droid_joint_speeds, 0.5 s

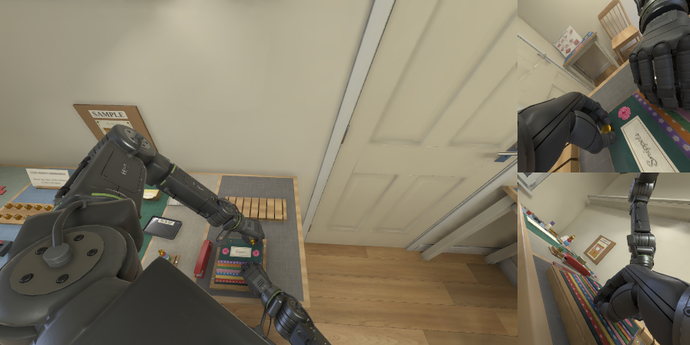R joints 11 9 -75 77 -22 7 35, 271 205 39, 17 62 -76, 20 73 65, 0, tips 10 36 102, 18 39 104, 3 41 105, -11 40 102, -23 40 92. L joints 75 59 -135 104 -10 -5 73, 375 234 50, 1 0 -100, -55 84 0, 10, tips 15 -26 104, 20 -49 104, 5 -49 104, -8 -34 53, -17 -33 48. Torso joints 868. Base. Head 33 46. Camera 119 46 739, 58 38 -72, 54 -84 0

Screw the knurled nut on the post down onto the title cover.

[-0.01, 0.00, 0.00, 0.00, 0.00, 0.00, 0.00, 1.00, -0.002, -0.001, 0.001, 0.000, 0.000, 0.000, 0.000, 0.000, 0.000, 0.000, 0.000, 0.000, 0.000, 0.000, 0.000, -0.19, -0.19, 0.43, -0.44, -1.05, 1.15, -0.08, 1.00, 0.000, 0.033, 0.013, 0.003, -0.012, 0.005, 0.001, -0.013, 0.006, 0.000, 0.000, -0.003, -0.001, 0.000, -0.002, 0.001, 0.000, 0.000, 0.000, 0.00, 0.00]
